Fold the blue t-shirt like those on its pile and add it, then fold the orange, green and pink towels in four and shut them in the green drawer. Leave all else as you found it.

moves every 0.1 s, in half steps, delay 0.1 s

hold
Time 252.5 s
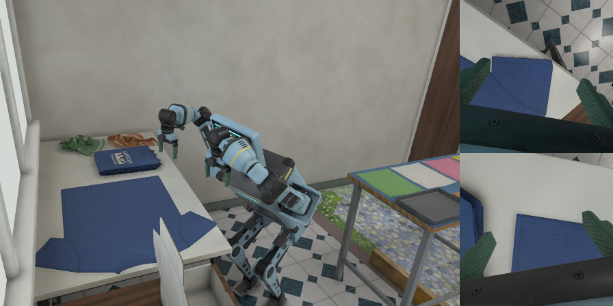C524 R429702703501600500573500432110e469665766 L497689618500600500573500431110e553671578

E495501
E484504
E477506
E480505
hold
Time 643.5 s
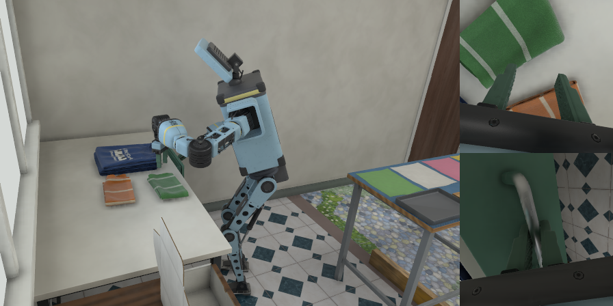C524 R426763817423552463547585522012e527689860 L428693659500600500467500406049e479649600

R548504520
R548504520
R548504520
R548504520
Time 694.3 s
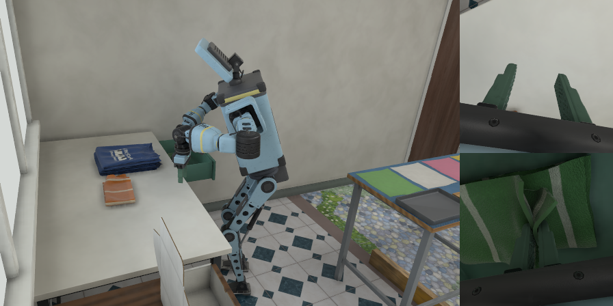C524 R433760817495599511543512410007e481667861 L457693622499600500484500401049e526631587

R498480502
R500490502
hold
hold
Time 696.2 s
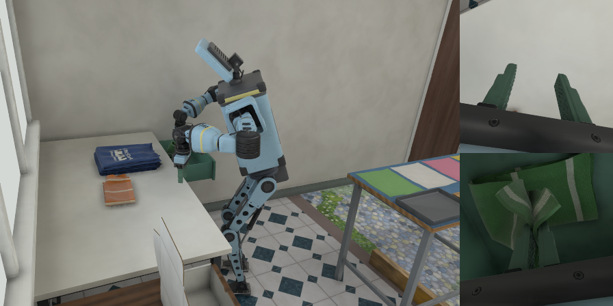C524 R429739825498600504543505410007e486656869 L457693622499600500484500401049e526631587

R498490504
hold
hold
hold
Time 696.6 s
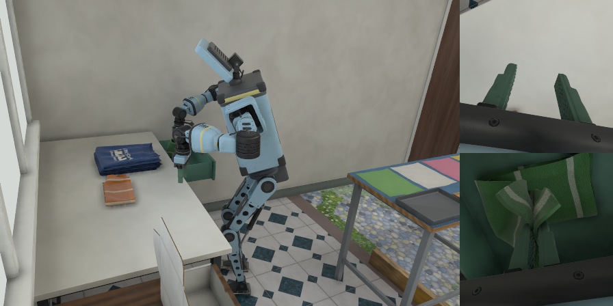C524 R428737826498600503543503410007e487655869 L457693622499600500484500401049e526631587

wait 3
R502508494502500502500
R504516490506500502500
R508524486510500504500
R508530482512500506500
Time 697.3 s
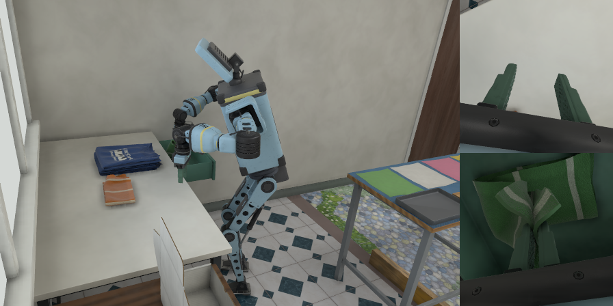C524 R429739825497600506543506410007e486656869 L457693622499600500484500401049e526631587

R510534480512500506500
R510536478512500506500e480518484
R510536480514500506500
R508534480514500506500
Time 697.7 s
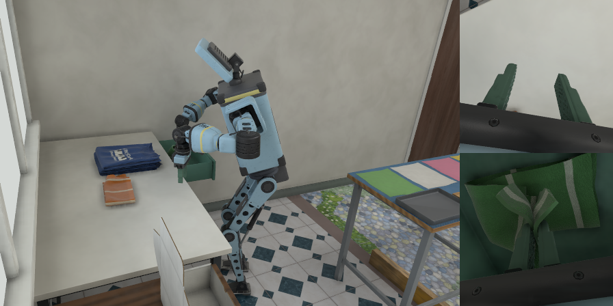C524 R431746820493599515542516411007e483660866 L457693622499600500484500401049e526631587

R510534480514500506500
R510534480514500506500
R510534480514500506500
R508534480514500506500
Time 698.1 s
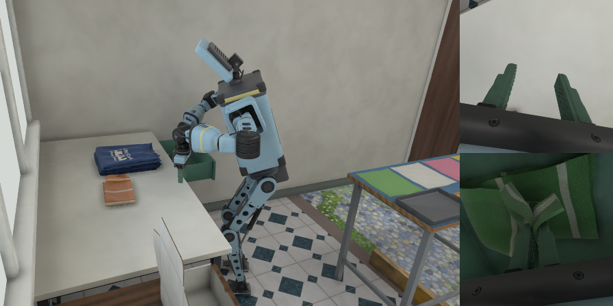C524 R433754816488596525541527413007e479665861 L457693622499600500484500401049e526631587

R510534480516500508500
R510534480516500508500
R510534482516500506500
R508532482516500506500
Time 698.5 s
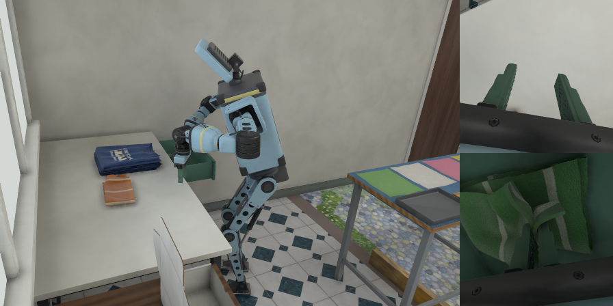C524 R435761812483592535540539417007e476673855 L457693622499600500484500401049e526631587

R508528484512500506500
R504520488508500504500
R504510494504500502500
R502502498
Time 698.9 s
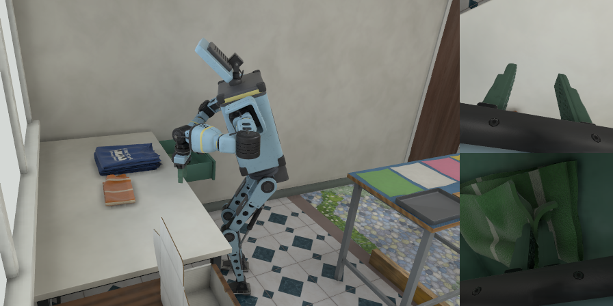C524 R437766809480588542538547420007e473679849 L457693622499600500484500401049e526631587

hold
hold
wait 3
R498500502498500500511
R498498502498500498500
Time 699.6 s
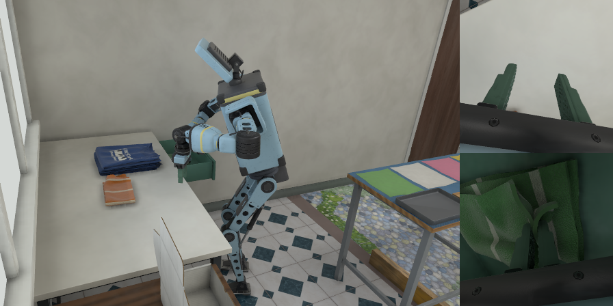C524 R437766809480588542538547420007e473679848 L457693622499600500484500401049e526631587

R498498502496500498519e496490506
R500498500496500498500
R500498500494500498511
R500498498492500496500
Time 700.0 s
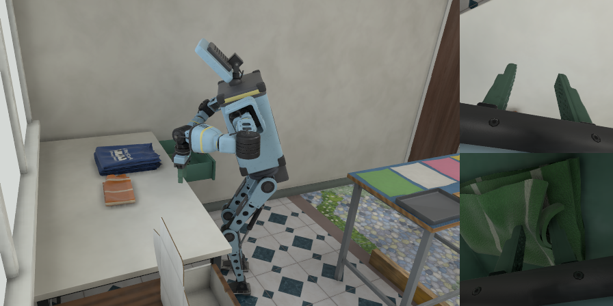C524 R437766809481590540539544419030e473677849 L457693622499600500484500401049e526631587

R502500496490500494507
R510504488482500492500
R516506476474500488500
R522506464472500486500
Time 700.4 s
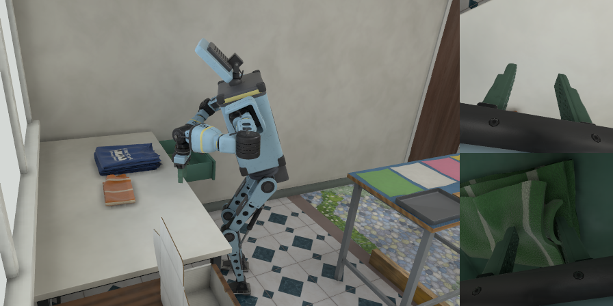C524 R437766808485594532540535416048e475676852 L457693622499600500484500401049e526631587

R526506456472500488497
R530506450474500490500
R528502452478500490500
R518484470
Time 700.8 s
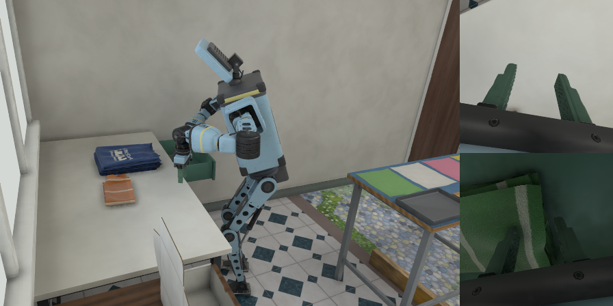C524 R443767799494599512543514411045e477676854 L457693622499600500484500401049e526631587

R510464488496500498500
R506450502500500500500e498472516
R504446506502500500500
R502446512
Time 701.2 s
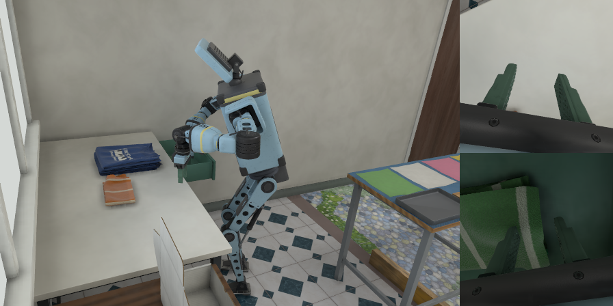C524 R446760795497600507543508410045e477673856 L457693622499600500484500401049e526631587

R500448516502500500497
R498452524500500500497
R496454530500500500500
R494456534
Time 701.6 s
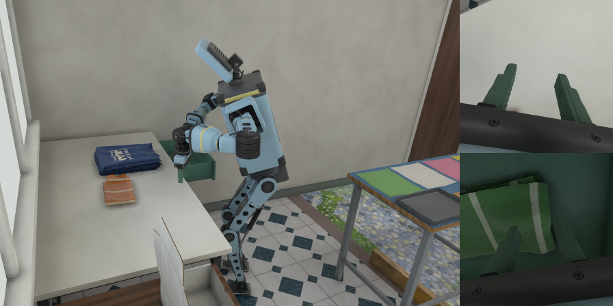C524 R446749799496600508543509410042e479667860 L457693622499600500484500401049e526631587

R494458534
R494460536
R492458536
R492460538
